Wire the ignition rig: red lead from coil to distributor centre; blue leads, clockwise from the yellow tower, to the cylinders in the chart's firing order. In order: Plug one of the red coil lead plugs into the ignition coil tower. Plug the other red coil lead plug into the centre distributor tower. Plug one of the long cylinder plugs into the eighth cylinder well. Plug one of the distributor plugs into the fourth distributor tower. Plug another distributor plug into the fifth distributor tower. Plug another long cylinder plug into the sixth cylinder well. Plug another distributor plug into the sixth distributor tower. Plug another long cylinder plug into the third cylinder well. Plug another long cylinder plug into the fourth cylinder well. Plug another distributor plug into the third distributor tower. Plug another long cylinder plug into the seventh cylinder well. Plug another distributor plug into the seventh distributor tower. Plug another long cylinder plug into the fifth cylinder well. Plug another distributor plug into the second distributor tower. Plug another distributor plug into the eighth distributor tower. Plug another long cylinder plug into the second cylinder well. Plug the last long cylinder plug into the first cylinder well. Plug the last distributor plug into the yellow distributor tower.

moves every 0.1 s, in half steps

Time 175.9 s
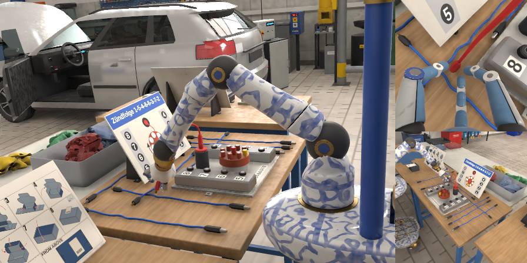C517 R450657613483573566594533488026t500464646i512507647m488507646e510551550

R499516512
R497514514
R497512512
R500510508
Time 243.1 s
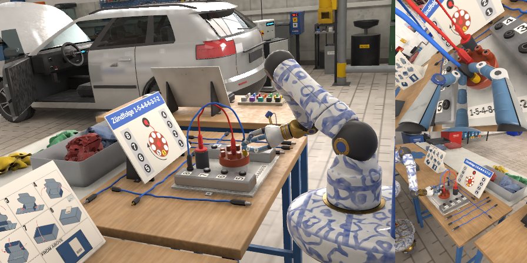C517 R531636635408531525538589527008t500498647i523511646m496506647e555555579

R500510502
hold
hold
R500502500t500524483i471486483m529480474
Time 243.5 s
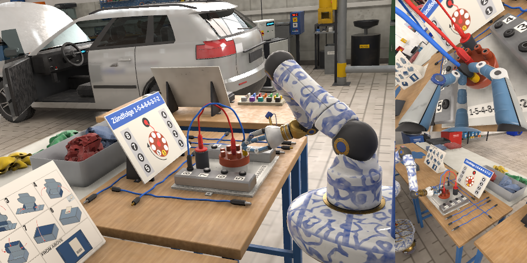C517 R531637635408531525537589527007t500497647i523510646m496506647e555555579

R500498500498500498500t500514489i476490488m519486483
R500496502497500490500t500494497i488496496m500497494
R500496504495500478500t500482500i497501500m485505499e479478473
R500492506492502460500t500484500i498502501m484507500
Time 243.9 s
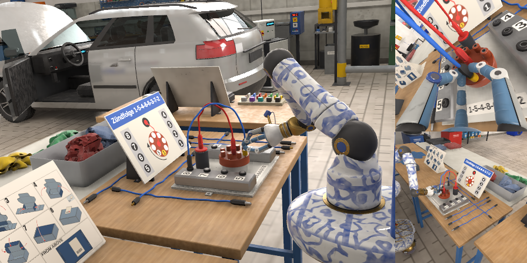C517 R531637636410536525542587525010t500494645i523510646m494505645e553553576

R500488508487504445500t500480501
R498486508485504437500t500485500e450460423
R498488506486504431500t500494501e440478425
R494490506486504429500t500501501e436498432
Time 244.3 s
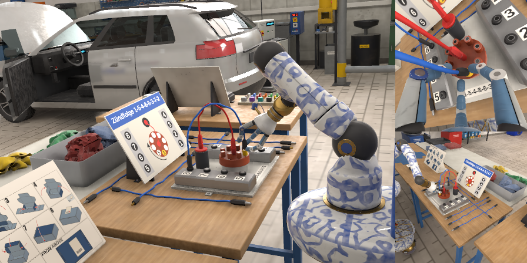C517 R532636637438576520578560516036t500471646i521512647m479512646e543545562

R492490506486504433500e435518448
R490492505489504443500t500503500
R492496504492502458500
R496498502495502476500
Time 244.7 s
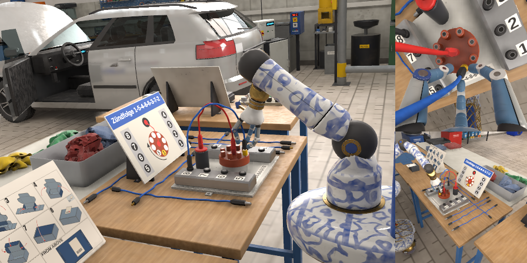C517 R532635638474596513596525510033t500475647i521512647m479512646e532550554

hold
hold
hold
R502500498t500505500i496497500m504498500
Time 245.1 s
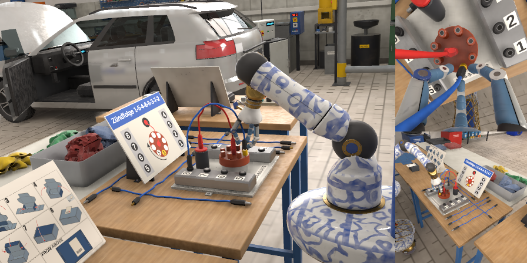C517 R532635638477597513597521510033t500475647i521512647m479512646e530551553

R504500498i495497500
Rt500505500m504498500
Rt500505500i495497500m504498500
Rt500505500i495497500m504498500
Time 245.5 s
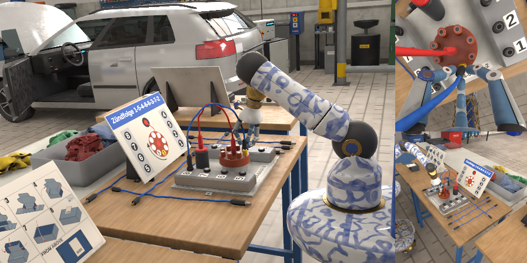C517 R532635638477597513597522510022t500481647i516509647m483510647e531551553

Rt500505500i495497500m504498500
Rt500500499i495497500m504497500
Rt500499499i499499499m504497500
Rm504497500
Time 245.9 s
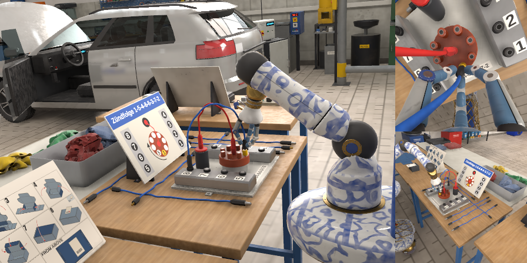C517 R532635638477597513597522510016t500482647i514508648m488507647e531551553

Rm505498500
Ri497498499m502499499
Rt500511496i484492492m513493492
Rt500519491i475486484m522488484
Rt500519490i475486483m522487483
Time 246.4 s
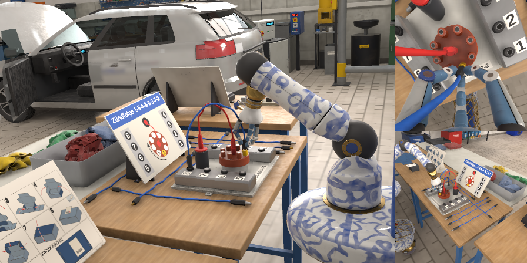C517 R532635638477597513597521510012t500483646i513507647m490506646e531551553

Rt500518490i475486483m522487484
Rt500520489i473485481m524486482
R500496498t500522487i470483477m527484478
R500492498t500524485i468482474m529483475
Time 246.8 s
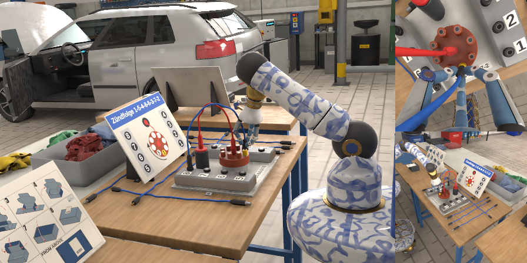C517 R532635638478597513597521510011t500484646i512507647m491506646e531551553

R498484496
R492470492
R487462485
R479456481
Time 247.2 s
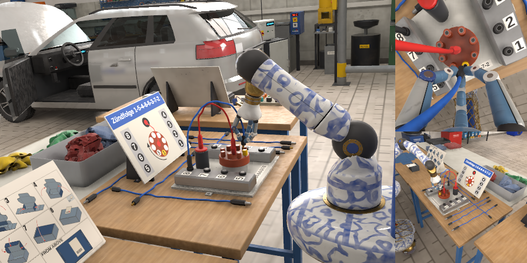C517 R531629636477597513597521510011t500485645i512507646m491506646e531548550

R469452474498500498500
R458454466498498498500e490488459
R447464471498498498500
R440484497498498498500
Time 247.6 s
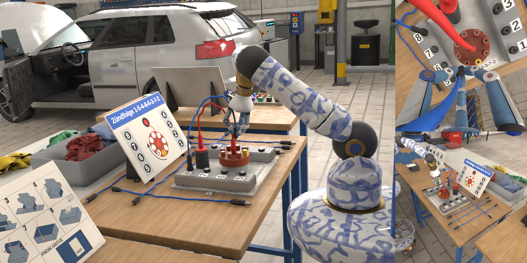C517 R522620630479597512597520510010t500485645i512507646m491506646e529545542

R442506527498498498500
R453522546498498498500
R465528546
R482538529
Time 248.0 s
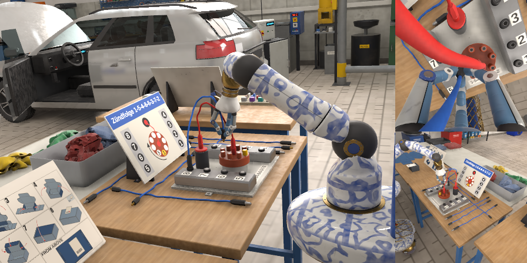C517 R513622637481598511598518511010t500485645i512507646m491505646e527552550

R493544512
R500534504
R502524500500500500500
hold
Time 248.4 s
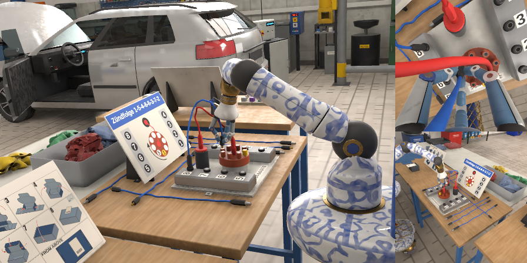C517 R511629639480597511598518511010t500485645i512507646m491505646e526555552

hold
R500502502
hold
hold
R500502500498506502500e496508500
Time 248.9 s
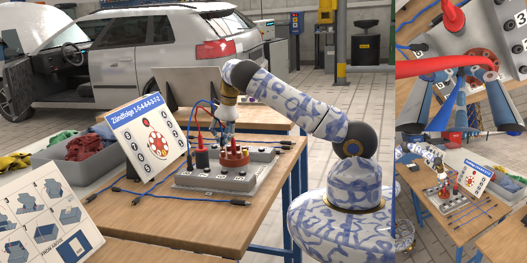C517 R511630639481597511598518511010t500485645i512507646m491505646e526556552

R500502502496512502500
R498504502494518502500
R498504502492524502500
R500506502492526502500
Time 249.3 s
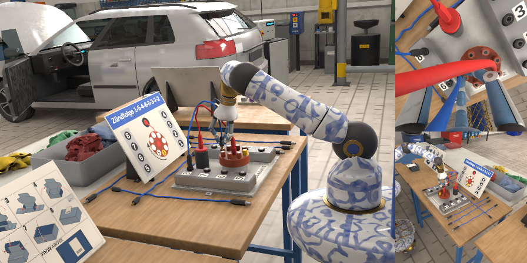C517 R511630640481598511598519498010t500485645i512507646m491505646e525557552

R500506502494522502500
R500504502494516502500
R498502500496512502500
hold
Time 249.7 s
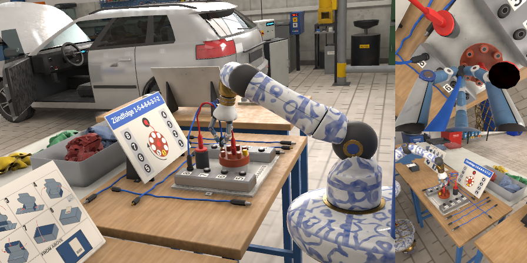C517 R510631640482598510597519486010t500485645i512507646m491505646e525559552

hold
hold
R502504500498500500500
R502506500496500496500
R504510500494500492500
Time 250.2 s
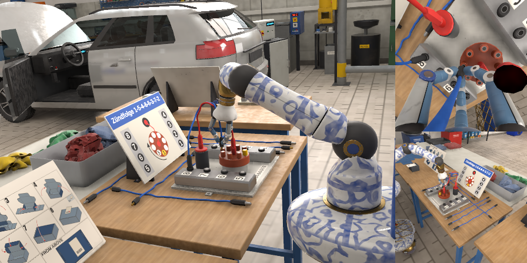C517 R510631640484598510597517485010t500485645i512507646m491505646e524559553

R502514500
R502516500496502500500
R502514500
R502514502
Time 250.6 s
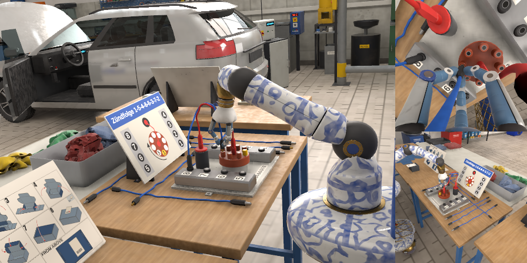C517 R511633640487599508598514484010t500485645i512507646m491505646e524561554

R500512500
R500510500
hold
R500508500
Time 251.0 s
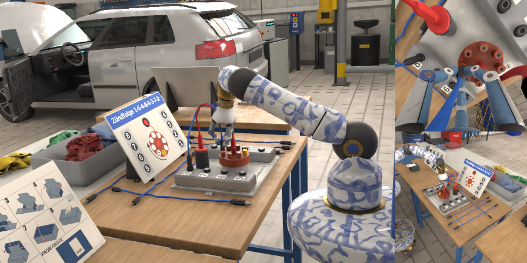C517 R511634640487599508598514484010t500485645i512507646m491505646e524561554

hold
R500510500
R500514500494500502500
R500518500
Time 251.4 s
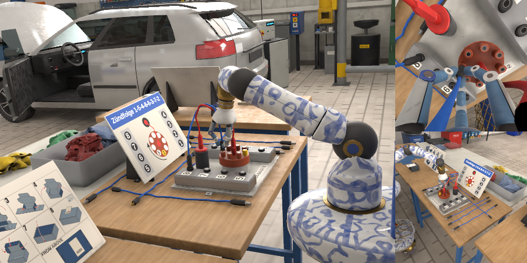C517 R511634640487599508598514484010t500485645i512507646m491505646e524562554

R500518500
R500520498
R498522500
R498524500
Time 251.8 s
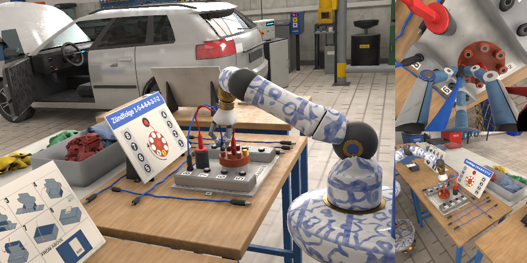C517 R511636640486599507598515484010t500485645i511507646m491505645e524562555

R500526500
R500522498
hold
R498522500
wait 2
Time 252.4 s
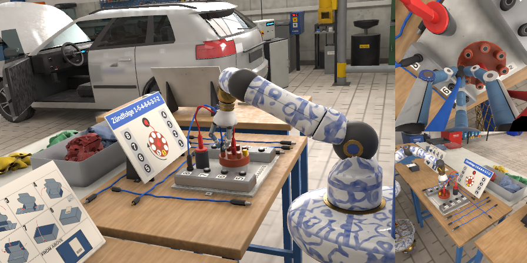C517 R511637640486599507598515484010t500485645i511506646m491505645e524562555

R498518500t500520489i473485480m525486481
R498514500t500506496i489494492m509496493
R498508500t500491501i508505500m490506500
R498504498t500487502i514508501m485509502
R500492498t500485502i515509501m482511502e498502502
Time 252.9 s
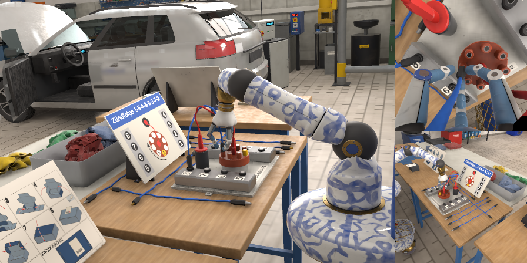C517 R510637639486599506598515484029t500475646i518511646m482510646e524562555

R504480500t500492501i514508501m488507502
R512466497i511506501m496503500
R525446485t500501500i509505501
R538440460m501499500
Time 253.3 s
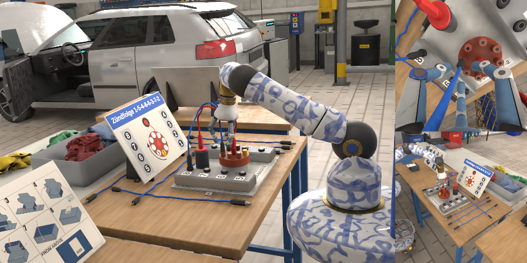C517 R513629637486599506597515483046t500470647i529515647m474515646e525559553

R550448429i504504500
R536436426500504496500i500505500e504446426
R507404448498508494500i496508500e505464446
R474390465498514492500i496506500
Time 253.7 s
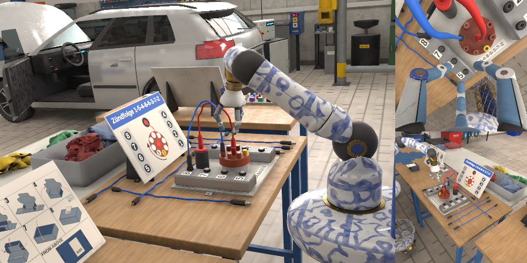C517 R518615625487599507597514481047t500471647i531518647m475514647e526547539

R448394463497516490500i495498500
R431414442497518488500i495496500
R424442418497518488500
R421468400497518490500e478510431
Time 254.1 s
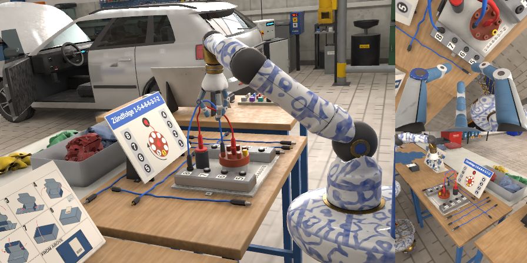C517 R505597613496600507595506469043t500471647i526516647m475514647e525545529

R424486394497518490500i499499500e476518429
R424500390495514488500e480518431
R426506388495510490500e483518437
R430506386495506490500e487518439
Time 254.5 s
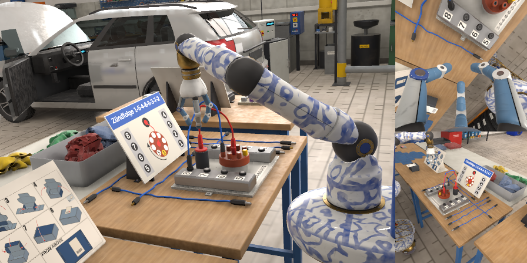C517 R487596586505600505591498458042t500471647i525515646m475514647e521548513

R432506386497504490500e491518445
R442500393496502494500e497514450
R459492402496500496500
R480486423
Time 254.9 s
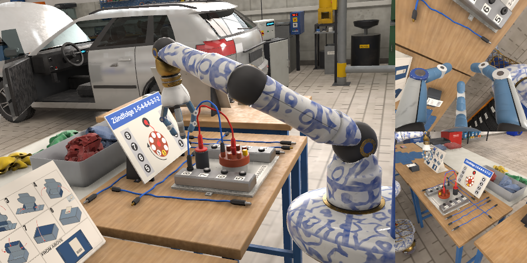C517 R476595564510599503590493457042t500471647i525515646m475514647e520551501

R497488450
R503492474
hold
R502500498
hold
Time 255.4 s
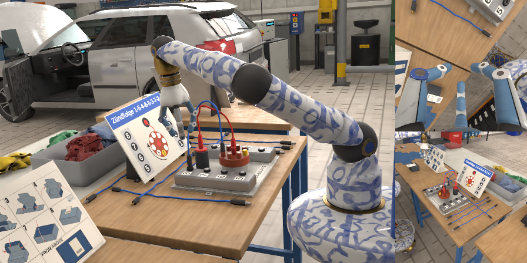C517 R476594559510599503590492457042t500471647i525515646m475514647e522550497

hold
B503498500
B510493500
B519488500
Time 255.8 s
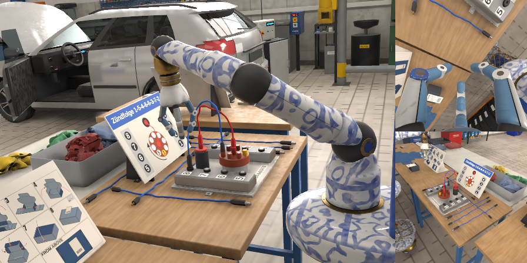C517 R476594560510599503590492457042t500471647i525515646m475514647e521550499

B527483500
B533479500
B536477500
B535477500
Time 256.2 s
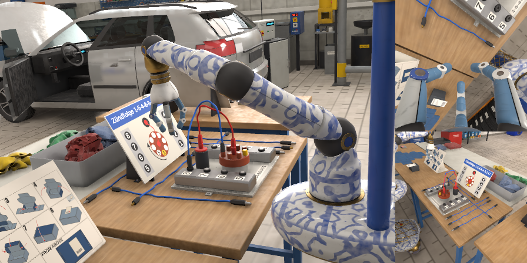C517 R467594575510599502590492457042t500471647i525515646m475514647e512550512

B531480500
B525484500
B517489500
B508495500
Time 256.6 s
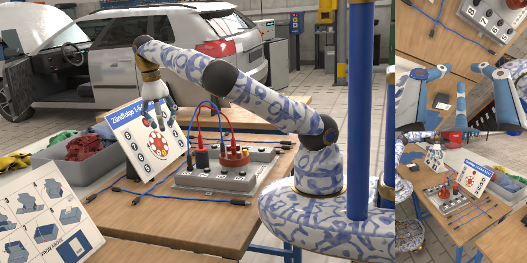C517 R459594586510599502590492457042t500471647i525515646m475514647e506550523

R502498498
hold
hold
hold
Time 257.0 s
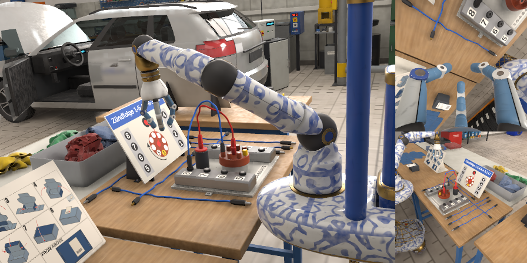C517 R459594586510599502590492457042t500471647i525515646m475514647e505550524

hold
R490516503
R475534511
R451556521
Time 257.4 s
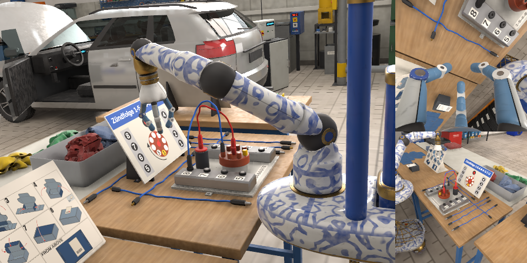C517 R457597587510599503590492457042t500471647i525515646m475514647e503552525

R430572528
R418582534
R418586534
R438602527e467570548
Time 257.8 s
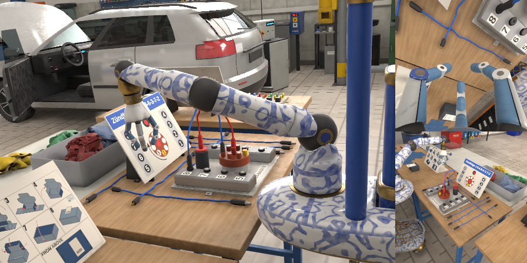C517 R440614594511599503590491457042t500471647i525515646m475514647e495564539

R459618518e475568519
R471626512e480564507
R479626513e484562505
R481616511e488560507
